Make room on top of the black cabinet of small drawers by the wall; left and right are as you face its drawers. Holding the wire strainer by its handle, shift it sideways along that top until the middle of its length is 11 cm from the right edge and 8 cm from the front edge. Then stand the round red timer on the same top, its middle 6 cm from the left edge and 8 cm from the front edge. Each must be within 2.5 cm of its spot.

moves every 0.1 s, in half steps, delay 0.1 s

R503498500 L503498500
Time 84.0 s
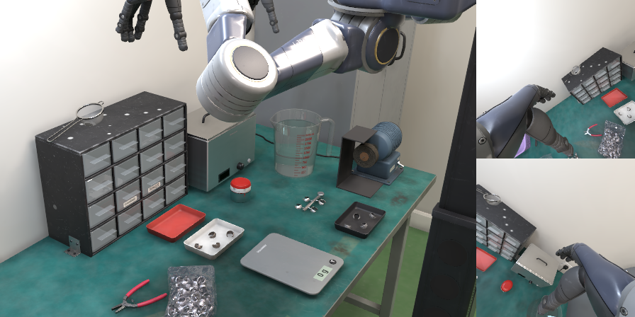C527 R515598641500600500416500554096t515488623i521606624m504606625r487607622l472604602e597587658 L466577523500600500584500446096t515512623i521394624m504394625r487393622l472396602e505569446

R503504500 L503504500
R503518500e499518498 L504518499e498518501
R504534499e500536500 L504534499e500534500
R503546497e500546500 L503546500e498546501
R502548499e500548500 L502548499e498548501
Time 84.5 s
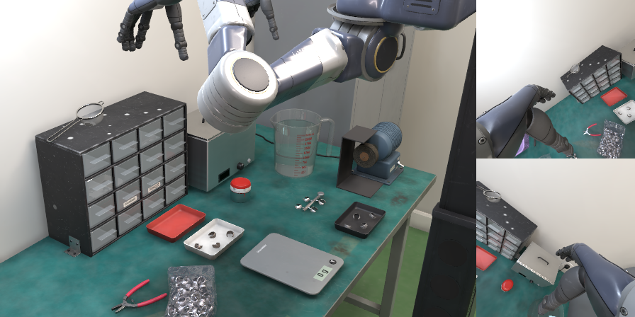C527 R515604641500600500416500554096t515488623i521606624m504606625r487607622l472604602e598591658 L466582522500600500584500446096t515512623i521394624m504394625r487393622l472396602e506573445

R501546502e500546500 L502546499e498546501
R503542500e500544500 L503540500e498544501
R504532499e497536500 L503532500e497536503
R504518499e496524501 L504516499e495522504
hold
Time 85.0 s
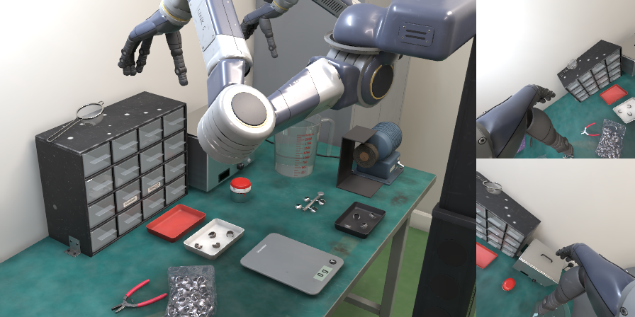C527 R515615641500600500416500554096t515488623i521606624m504606625r487607622l472604602e598603658 L466594522500600500584500446096t515512623i521394624m504394625r487393622l472396602e506586445

hold
L503500500
hold
hold
Lm500502500
Li498500500m500519499r500511501l500502501
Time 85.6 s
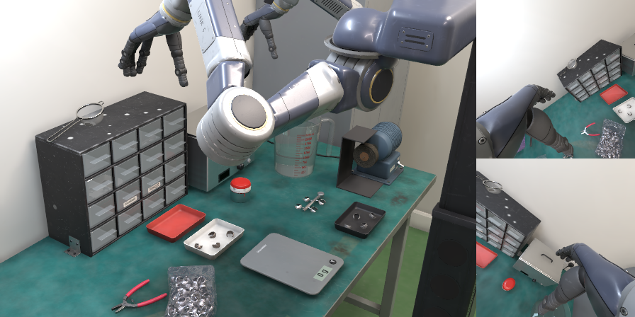C527 R515615641500600500416500554096t515488623i521606624m504606625r487607622l472604602e597604658 L466594522500600500584500446096t515512623i521394624m504394625r487393622l472396602e505587446

Li496500500m500544485r500542494l502524507
Li495500500m501555462r502563467l506554496
Lm502541456r503551448l507561468
Li498500500m502517469r502523457l505538455
Ll501510466
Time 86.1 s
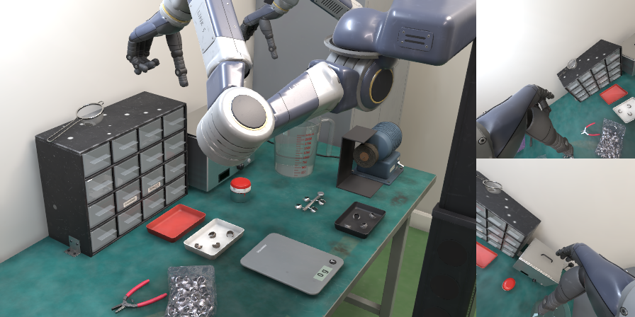C527 R515615641500600500416500554096t515488623i521606624m504606625r487607622l472604602e597604658 L466594522500600500584500446072t515512623i516396624m505455585r490460581l478459586e505587446

Lm500501494l500499484
Lt500499500i500501500m500500496r500499495
R507498505 L498502504t500491501i500509501m500500497l501500496
R514498517 L492506512t500487501i500511501
R526500538 L476512527t500485501i500515501
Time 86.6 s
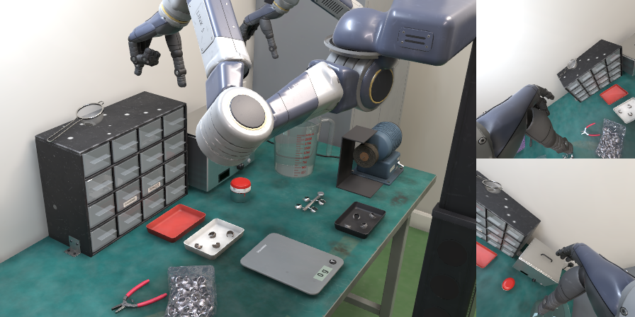C527 R515615642500600500416500554096t515488623i521606624m504606625r487607622l472604602e598604658 L465595523500600500584500446063t515507624i516401625m506456575r490460567l479461560e505587446

R541500560 L457522543501500502500t500487500i500514500
R551500575e561514505 L446530554t500487500i500513500e469504541
R553500581e564510502 L440532562501500504500t500494500i500505500e461502547
R548498572e555504501 L437534565t501480498i501517498m500500497r500500498l500500498e461506553
R541500557 L435536566503500503500t500496500i500503500m500500499r501500500l500500501e464510558
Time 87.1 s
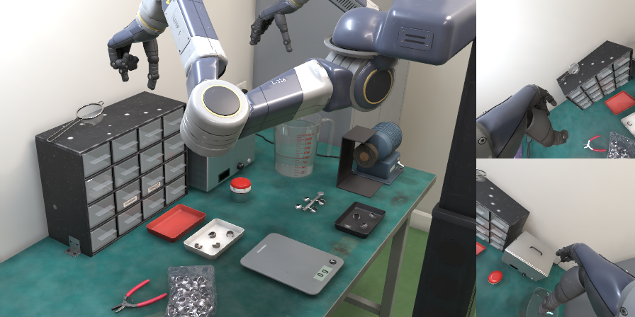C527 R527615661500600500416500554096t515488623i521606624m504606625r487607622l472604602e611607659 L451602537499600500584501446036t515488624i516419625m506456575r490460566l479461559e497588455

R529498538 L434536564503500503500i500502500r500500501l500500501e467508558
R519498523 L433536563503500503500i499495501m500500501r500500501l500500501
R510498512 L433534563504500505500m500500501
L434536564502500506500
R503500497 L435538563i500499500e479504569
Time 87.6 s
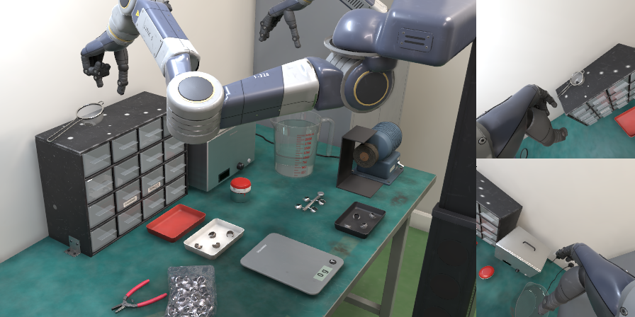C527 R532615669500600500416500554096t515488623i521606624m504606625r487607622l472604602e619608659 L432613555497600502584503446030t515485624i515422625m506456574r490460566l479461560e488590472

L434540562503500503500e483504571
L434540559504500505500e485510577
L436546558e491510580
L437548552501500504500e495506582
L441548545
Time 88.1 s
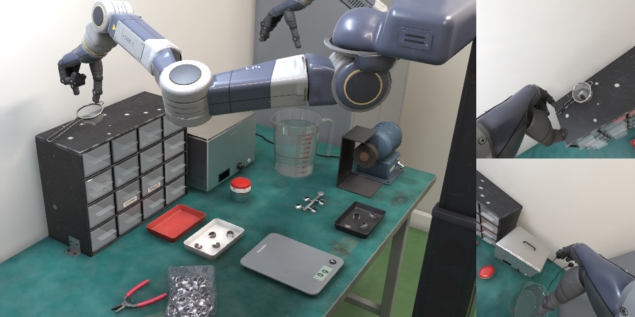C527 R532615669500600500416500554096t515488623i521606624m504606625r487607622l472604602e619608658 L413625573496600503584505445031t515485624i515422625m506456574r490460566l479461560e484592492

L451544538503500503500
L462538526
L474528516
L486516509
L494508502
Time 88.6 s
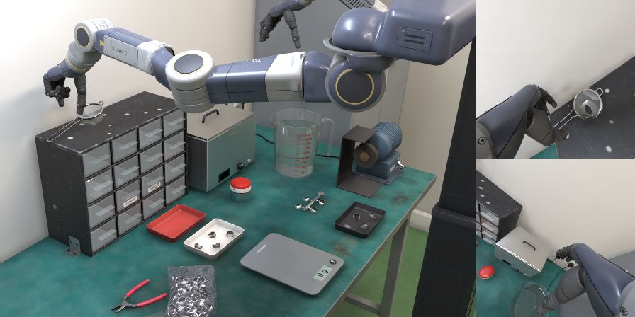C527 R532615669500600500416500554096t515488623i521606624m504606625r487607622l472604602e619608659 L402636581495600504583506445031t515485624i515422625m506456574r490460566l479461560e484593511

L499502498
hold
Lt500499500i500501500
Lt500495500i500505500
hold
Lt500499500i500501500
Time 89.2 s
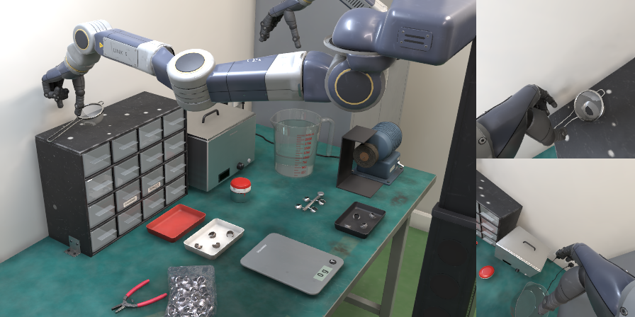C527 R532615669500600500416500554096t515488623i521606624m504606625r487607622l472604602e619608658 L401636582494600504583507445027t515482624i515424625m506456574r490460566l479461560e485593514

Lt500489498i501511498m500500499r500500498l500500499
Lt499500500i500501500m500501500r500500499l501500500
Lt501490498i501511498m500500499r500500499l500500499
Lt500503501i499496501m500500501r500500501l500500501
hold
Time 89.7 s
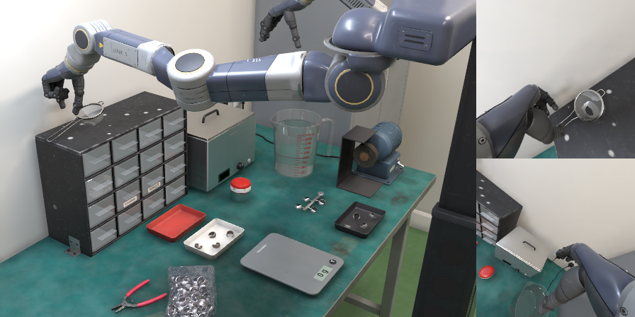C527 R532615669500600500416500554096t515488623i521606624m504606625r487607622l472604602e619608659 L401636582494600504583507445015t515475623i516433624m506457573r490460565l479461559e485593514

hold
hold
Lt500501500
L505498496
R502498496 L506496495
L506498495
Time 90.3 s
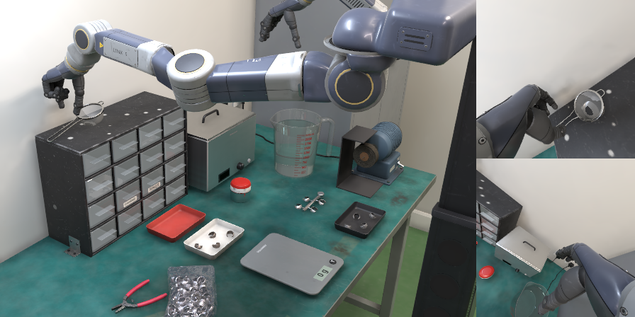C527 R532615669500600500416500554096t515488623i521606624m504606625r487607622l472604602e619608659 L401636582494600504583507445022t515479624i515427626m506457575r490460566l478461560e485593513

hold
R503498497
hold
L503502497t500498500i500502500
L503510497t500493499i500507499m500500498r500500498l501500498
L502522496t500498500i500502500m500500499r499500500l501500500
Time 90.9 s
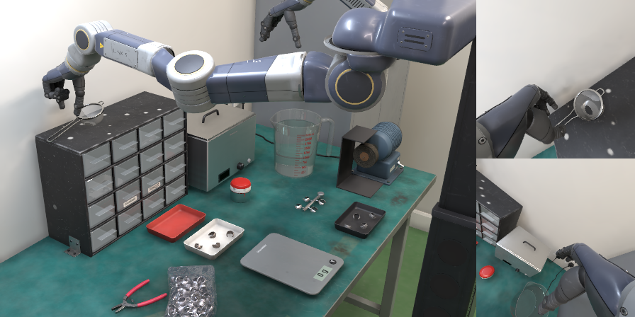C527 R533615669500600500416500554096t515488623i521606624m504606625r487607622l472604602e619608658 L401637581494600504583507445021t515478624i515428626m506457574r490460566l478461560e485594513

L502534496t500495499i500505499m500500499r500500499l500500499
L500536497t500501500i500499500m500500501r500500501l500500501
L502532499
L503522497t500498501i500503501
L502512496i500504500
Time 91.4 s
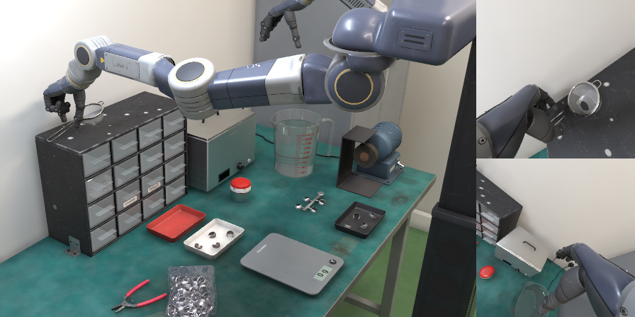C527 R532615669500600500416500554096t515488623i521606624m504606625r487607622l472604602e619608659 L401646581494600504583507445016t515475624i515431625m506457574r490460566l479461560e486598514

L502506496t500496500i500505500
Lt500495500i500506500
Lt500497499i500502499
Lt501493498i501507498m500500498r500500498l500500498
Lt499500500i500501500m500500501r500499500l500500499
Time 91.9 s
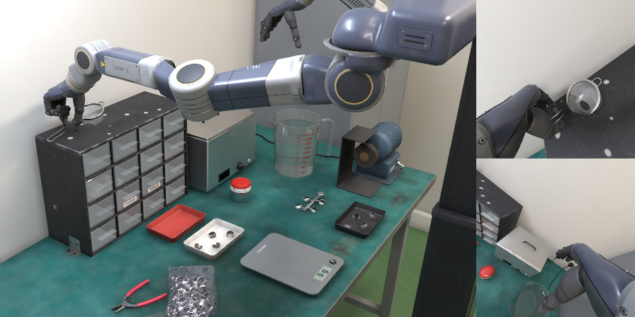C527 R533615669500600500416500554096t515488623i521606624m504606625r487607622l472604602e619608659 L401647581494600504583507445007t515469624i515438625m506457574r490460566l479461560e486599514

Lt500497499i501505499m500500499r500500499
Lt500494499i501507499m500500497r500500497l501500498
Li501507498
Lm500500497r500500497l501499497
L506498501m500500497r500500497
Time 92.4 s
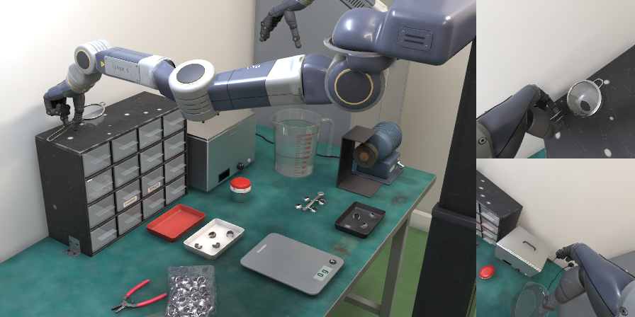C527 R533615669500600500416500554096t515488623i521606624m504606625r487607622l472604602e619608658 L401647581494600504583507445005t515469624i516440625m507456571r490460563l479461557e486598514

L511498507t501493498m500500497l500500498
L518498516m500500497r500500497l500500498
R502498499 L529498526500498500500
L539498541m500500497r500499498l500499498
L547498552e502496519
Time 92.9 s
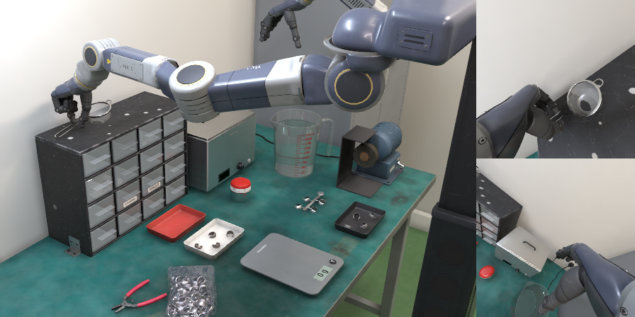C527 R532615669500600500416500554096t515488623i521606624m504606625r487607622l472604602e619608659 L405647586494600504584507446005t515468624i516439625m507456567r490460559l479460554e486599514

L555498561e505494525
L558498564500498500500m500499499r499499499e508496532
L558500564
L556498565
L555498561500498500500
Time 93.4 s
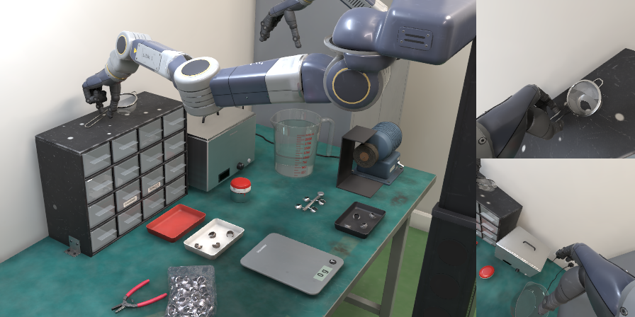C527 R533615669500600500416500554096t515488623i521606624m504606625r487607622l472604602e619608658 L420647604494600504584507447006t515468624i516439625m507455564r490458558l478459553e487599520

L549498553
L542498545
L533498535
L526498525
L515498516
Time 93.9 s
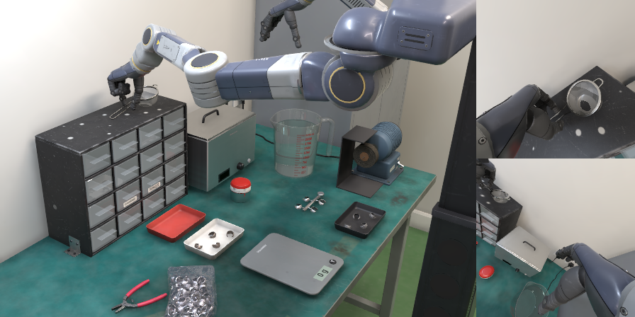C527 R533615669500600500416500554096t515488623i521606624m504606625r487607622l472604602e619608658 L431647618494600503585507448006t515468624i516439625m507455564r490458558l478459553e491598530

L508498506
L504498499
hold
hold
hold
hold
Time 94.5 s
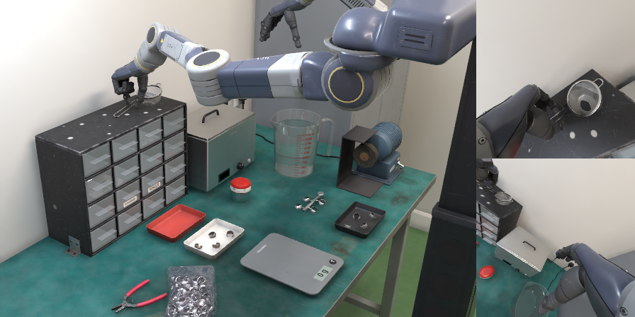C527 R533615669500600500416500554096t515488623i521606624m504606625r487607622l472604602e619608658 L432647620494600503585507447006t515468624i516439625m507455564r490458558l478459553e492598532

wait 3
Lt501497499i500504499
Lt500499500i500501500
Lt500501500i500499500
Lt500502500i500497500
Lt500503500i500497500
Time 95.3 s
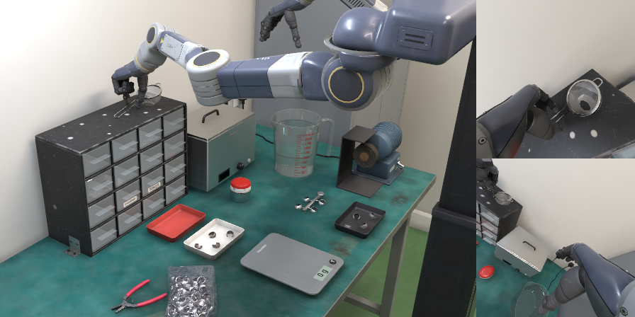C527 R533615669500600500416500554096t515488623i521606624m504606625r487607622l472604602e619608659 L432647620494600503585507447008t515470624i516438625m507455564r490458558l478459553e492598532

hold
Li500498500m500500502r500500502l500500502
Lt500501500i500498500m500499504r500500504
L501492494t500507500i500492500m500501506r500501503l501503503
L501480494t500515500i499485500m500500504r500500502l501502503e497482503
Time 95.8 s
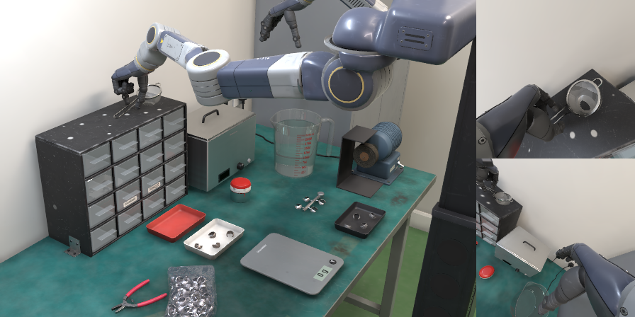C527 R533615669500600500416500554096t515488623i521606624m504606625r487607622l472604602e619608659 L432647620494600503585507447013t515472624i516434625m507455567r490459560l478459554e492598532

L509464498t500522500i499478500r500500502l501501503e497480500
L524448501t500522500i500478500m499501504r500500502e494476499
L548442505t500515500i500486500r500500502l500500502e494478492
L574452509500502500500r500500502l500500502e494488492
L595466515499504498500m500500501r500500502e497490497
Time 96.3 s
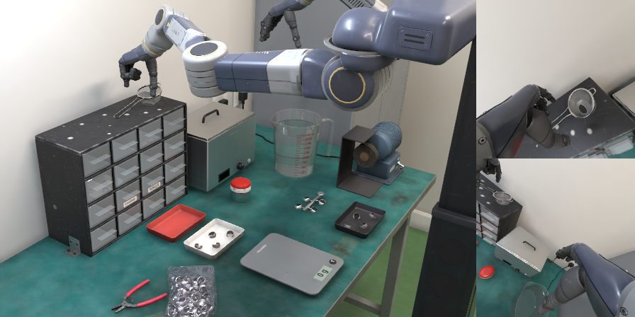C527 R533615669500600500416500554096t515488623i521606624m504606625r487607622l472604602e619608659 L440636621494600504585507447053t515499624i515406626m506457573r490459563l478461558e490593530

L602480517499506498500
L605492518499508498500r500501501
L605500518497508497500r500501501
L604510516497508497500
L604522516497510497500e512510521
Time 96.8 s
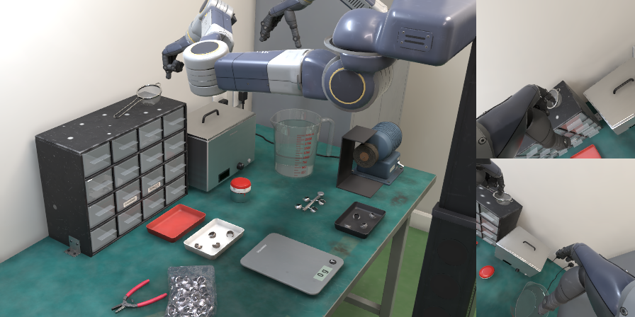C527 R533615669500600500416500554096t515488623i521606624m504606625r487607622l472604602e619608659 L468632627495600503581506442054t515501624i515406626m506457574r490460566l478461559e490592530

L599534514499510498500e512514518
L591548511499510498500e514526517
L582564508499512496500e515534519
L570574507499512496500e516538513
L561584505499510498500e519542513
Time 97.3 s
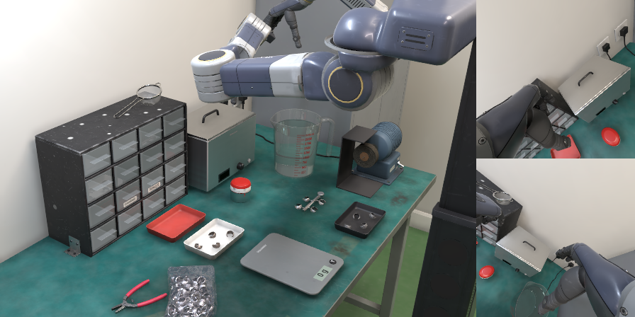C527 R533615669500600500416500554096t515488623i521606624m504606625r487607622l472604602e619608659 L493646631497600502575503434054t515501624i515406626m506457574r490460566l478461559e494598535

L550592501499510498500e519544510
L543596499499510498500e519546505
L537598498499510498500e522548505
L534600501500508497500e523544507
L527600501502508499500
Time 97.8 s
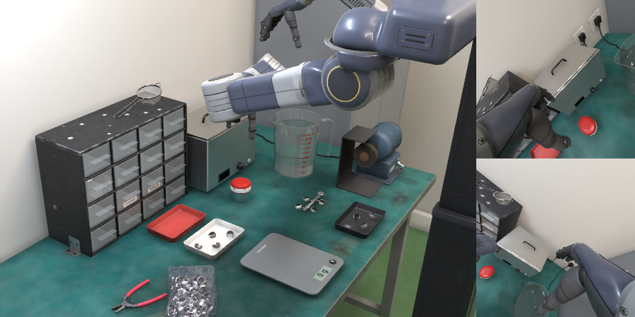C527 R533615669500600500416500554096t515488623i521606624m504606625r487607622l472604602e619608659 L506673632499600500568501427054t515501624i515406626m506457574r490460566l478461559e499610537

L520598502500508500500
L511596504499506498500
L504586505e534530516
L497570505e530520517
L494550505e523514515
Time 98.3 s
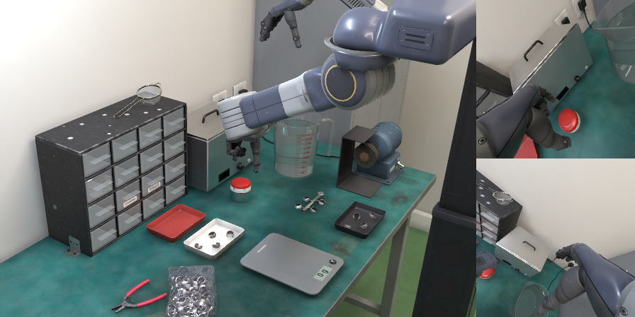C527 R533615669500600500416500554096t515488623i521606624m504606625r487607622l472604602e619608659 L510699634500600499564499424054t515501624i515406626m506457574r490460566l478461559e507622540

L493530501
L494514499501500502500
hold
hold
hold
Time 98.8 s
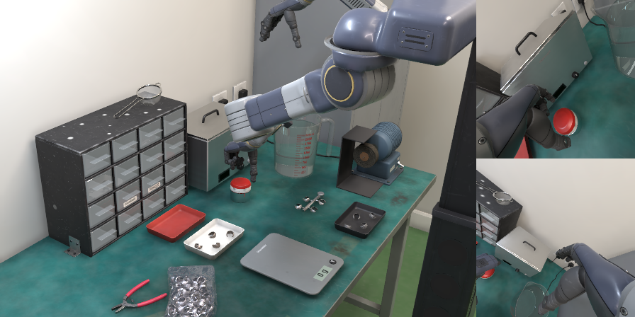C527 R533615669500600500416500554096t515488623i521606624m504606625r487607622l472604602e619608659 L509706635500600500564500424054t515501624i515406626m506457574r490460566l478461559e511624542

hold
hold
L499498498
hold
L502498499
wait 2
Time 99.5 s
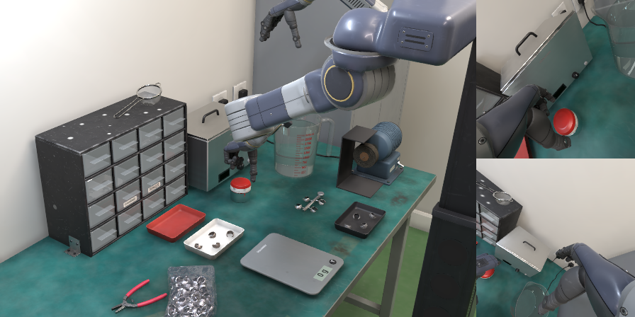C527 R533615669500600500416500554096t515488623i521606624m504606625r487607622l472604602e619608659 L508706635500600500564500424054t515501624i515406626m506457574r490460566l478461559e511624542

hold
Lt500501500i501498500m500500504r500500501
Lt500504500i502495500m499499519r500503509l500500502
Lt500508499i504491499m498480540r499490538l501500523
Lt500510499i505491499m498450545r496464553l498479545
Li504494499m499441530r498436543l493444542
Lm500464511r499447518l492440520
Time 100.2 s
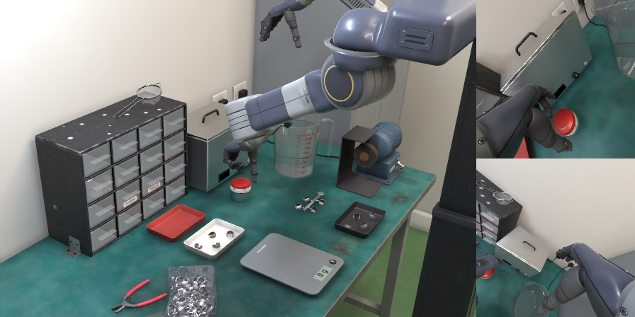C527 R533615669500600500416500554096t515488623i521606624m504606625r487607622l472604602e619608659 L508706635500600500564500424076t515508624i519397625m504438615r489452605l479461585e511624543

Lm500480500r500468501l496461499
Lr500487498l500484494
Ll500492496
L500500497t500493501i500503501m500503500r500501499l500501500
L500508497t500491501i500511501m500512500r500511499l500503502
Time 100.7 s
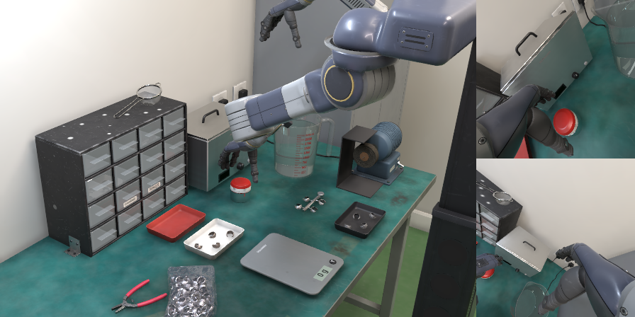C527 R533615669500600500416500554096t515488623i521606624m504606625r487607622l472604602e619608659 L508706635500600500564500424096t515512623i521394624m504394625r487394622l472398604e511624543

L501522494t500492501i500511501l500506503
L501540494t500495500i500505500m500504500r500504500
L500554497i500499500r500502500
L500552497t500492501i500501501m500501500
L500542497t500497501i500501500m500501500r500505500l500503501
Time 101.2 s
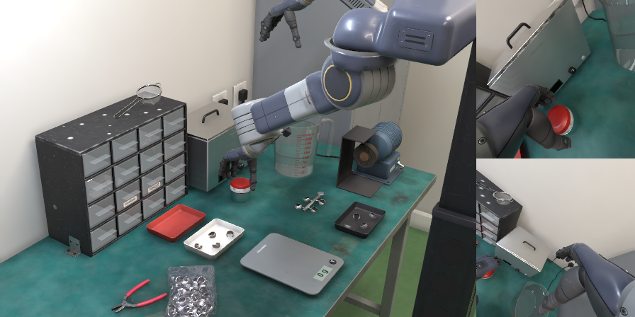C527 R533615669500600500416500554096t515488623i521606624m504606625r487607622l472604602e619608659 L508715635500600500564500424082t515501624i521404626m504404626r487403622l472404606e516627544

L500528497t500494501i500504500m500502500
L502516496t500501499i500502499m500504500
L500506497t500503500i500498500m500500499
Lt500498500i500501500m500502500
Lt500500499
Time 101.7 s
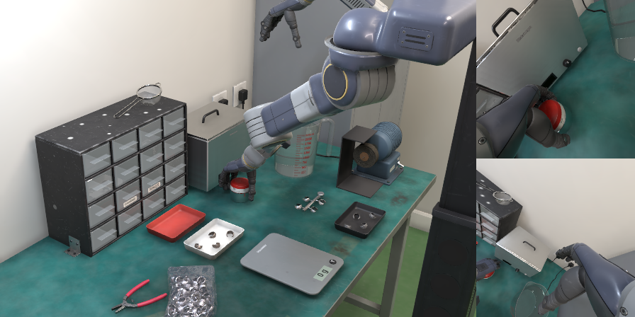C527 R533615669500600500416500554096t515488623i521606624m504606625r487607622l472604602e619608659 L508722635500600500564500424075t515497625i521407626m504407625r487408622l472407608e522630547

Lt500498500i500502500
Lt500501500i500501500m500502500r500503500l501506502
Lt500492500i500509500m500510500r500511500l501516502
Lt500490500i500511500m500512500r500512500l500516501
Lt500490500i500510500m500512500r500512500l500511500
Lt500503500i500511500m500512500r500506500l500503500
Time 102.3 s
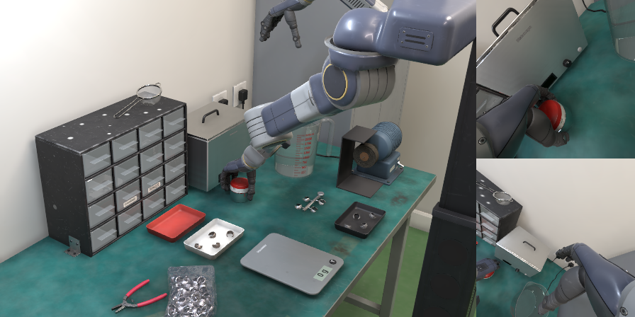C527 R533615669500600500416500554096t515488623i521606624m504606625r487607622l472604602e619608659 L508722635500600500564500424060t515491625i521416626m504416625r487417622l473421610e522630547

Lt500497500i500501500m500501500r500502500l500497500
L502498496t500485499i500503500m500501499
Lt501471496i500505499m500501498
Lt501472495i500510498m500506498
Lt502473495i499515498m501512498r500501500l500501500
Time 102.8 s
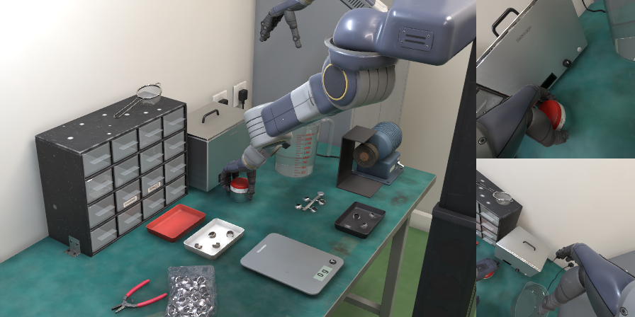C527 R533615669500600500416500554096t515488623i521606624m504606625r487607622l472604602e619608659 L508722635500600500564500424055t515488625i521419626m504417626r487423622l472421609e522630547

L500496497i499517498m501514498r500504499l500503500
L502486496
L503472495t500475495
L505446491e459480482
L505422483e444472473
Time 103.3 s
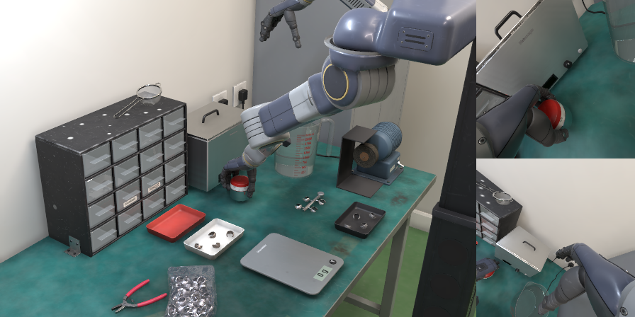C527 R533615669500600500416500554096t515488623i521606624m504606625r487607622l472604602e619608659 L508720635500600500565500424054t516487625i521419626m504418626r487424621l472424609e519629545

L494410474e439472460
L484406464t499474495i499511498r501503500e438472453
L472408456e441470447
L462414451e446470443
L456420446e451470440
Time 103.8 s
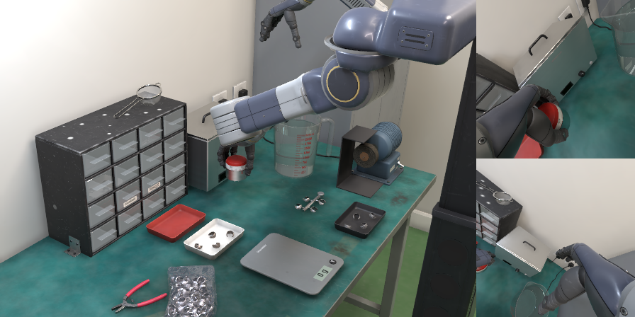C527 R533615669500600500416500554096t515488623i521606624m504606625r487607622l472604602e619608659 L505696627499600500565501424050t517487624i521424625m504419626r487422622l472424609e503622533

L452424444e455468439
L448426442e459466438
L445430442t498474495i500507499m500511498r501505499e465466435
L445432442e471466436
L445432439e475464435
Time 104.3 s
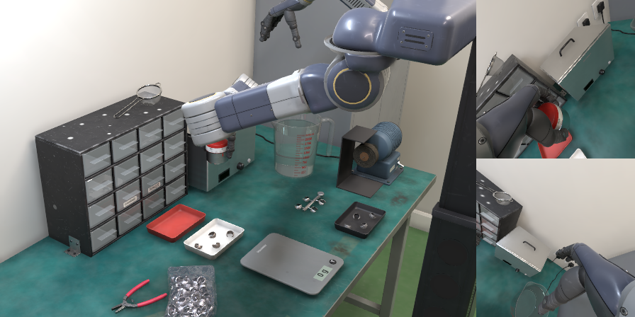C527 R533615669500600500416500554096t515488623i521606624m504606625r487607622l472604602e619608659 L491676612500600500565501424050t516487624i521424625m504419626r487422622l472424609e490613515

L445432439e479462437
L445432442e483460439
L445432442e489462442
L445432442e493464441
L440434443e497466446
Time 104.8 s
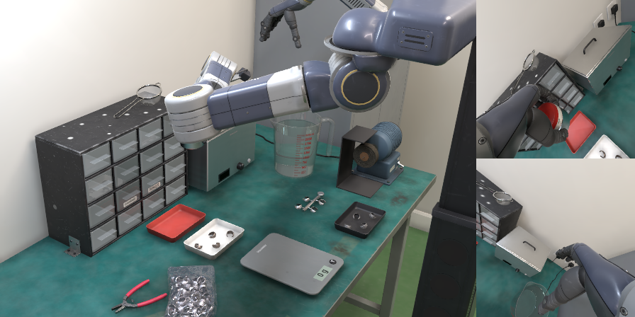C527 R533615669500600500416500554096t515488623i521606624m504606625r487607622l472604602e619608659 L475657596500600500564500424050t516487624i521424625m504419626r487421621l472424609e485603496

L437436445e499466452
L431442450e501472463
L422448455e501476473
L414456464e500478484
L409464471e497482503
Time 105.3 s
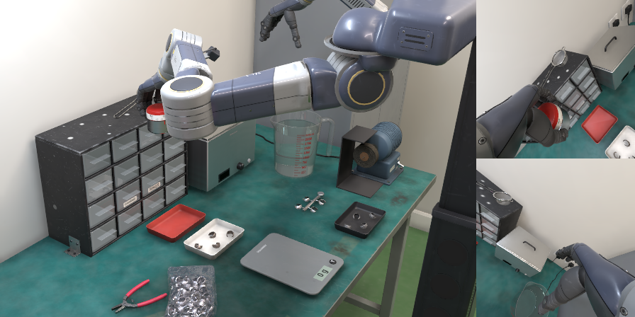C527 R533615669500600500416500554096t515488623i521606624m504606625r487607622l472604602e619608659 L456641582500600500564500424050t516487624i521424625m504419626r487421621l472424609e485594483

L404474480e497494515
L400482489e494496533
L401494496e492498550
L402502500t497475495i499507499m501511497r502506499e494500562
L408510501e494502575
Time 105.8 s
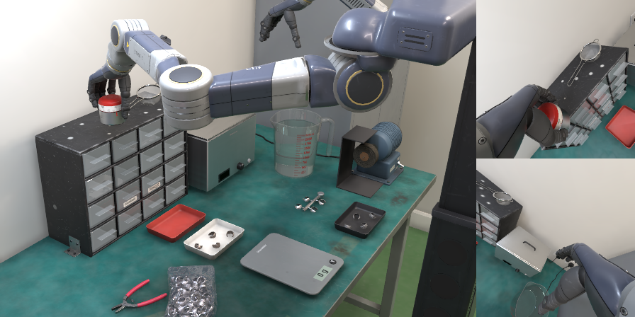C527 R532615669500600500416500554096t515488623i521606624m504606625r487607622l472604602e619608659 L429635578501600500564499424050t516487624i521424625m504419626r487421621l472424609e484592489

L416516502e501500580
L433524500
L452530501
L473534499
L490534498
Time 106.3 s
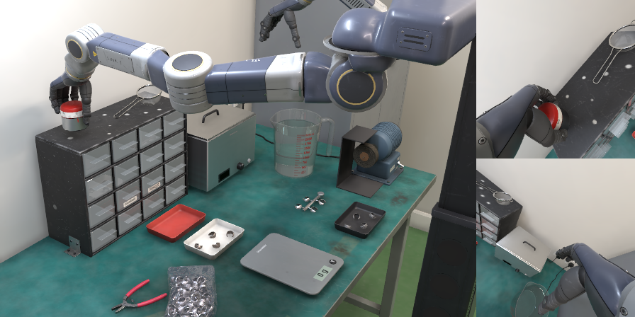C527 R532615669500600500416500554096t515488623i521606624m504606625r487607622l472604602e619608659 L407641578501600500564500424050t515487624i521424625m504419625r487421621l472424609e484592509

L499526498
L503514497
L505506496
Lt499474495r501505499
hold
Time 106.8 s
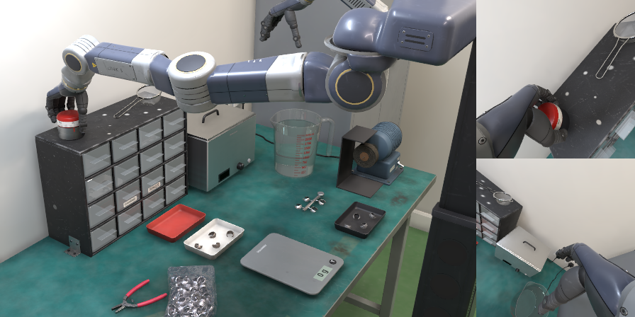C527 R533615669500600500416500554096t515488623i521606624m504606625r487607622l472604602e619608659 L405647578500600500564500424050t515487624i521425625m504419625r488421621l472424609e485594514

hold
L503498497500500500500
hold
hold
hold
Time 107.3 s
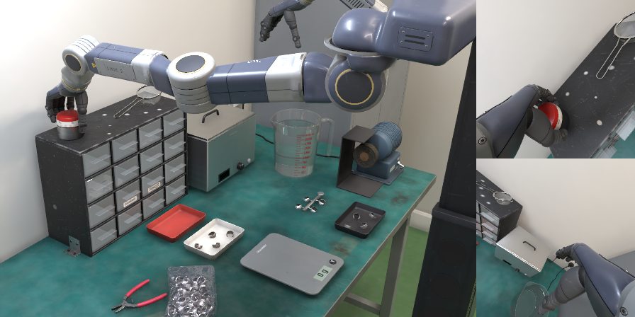C527 R532615669500600500416500554096t515488623i521606624m504606625r487607622l472604602e619608659 L405647579499600500564501424050t515487624i521425625m504419625r488421621l472424609e485594513

hold
Lt500474495r501505500
L503498497
hold
hold
hold
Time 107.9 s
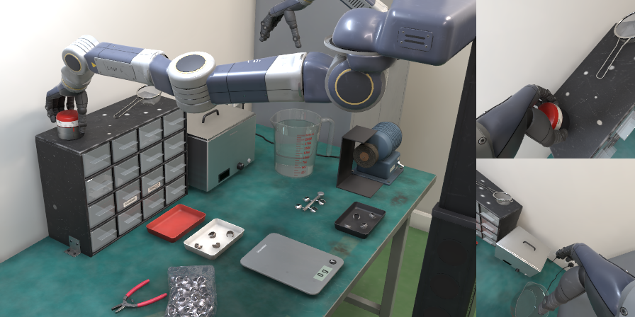C527 R533615669500600500416500554096t515488623i521606624m504606625r487607622l472604602e619608659 L405647579499600500564501424050t515487624i521425625m504419625r488421621l472424609e485594514

Lt500484498i499504499m500507499r500503500
Lt500497500i500501500m500501500r500501500
Lt500501500i500499500m500499500r500499500l500499500
Lt500502500i500498500m500497500r500497500l500497500
Lt500503500i500496500m500496500r500496500l500495500
Lt500505500i500492500m500494500r500494500l500491500
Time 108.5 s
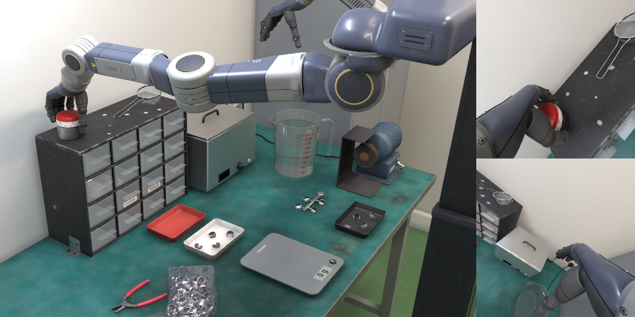C527 R533615669500600500416500554096t515488623i521606624m504606625r487607622l472604602e619608659 L405647579499600500564501424055t516490625i521423625m504416625r487419622l472422609e485594514

Lt499505500i500491500m500496500r500494500l500489500
Lm500499500
Lt500501500
hold
L506496498t500504500i500494500m500495500r500495500l500496498
L506490498
